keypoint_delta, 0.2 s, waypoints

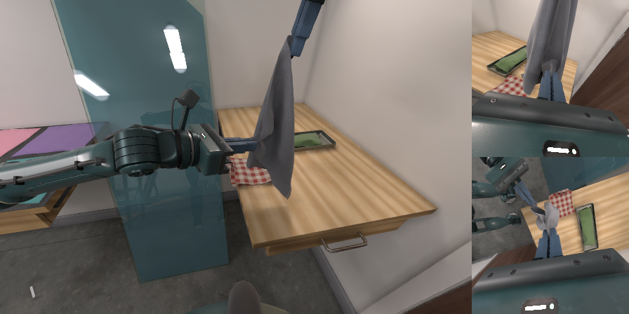R 104 46 371, -19 98 9, -11 -12 99, 2. L 29 219 324, 85 25 47, 48 0 -88, 3. Base. Head 2 38. Camera 1258, 0 61 79, 100 0 0

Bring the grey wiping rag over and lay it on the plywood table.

R501500500499500495498499504 L500500500503500494497500505 B500500500 E500500
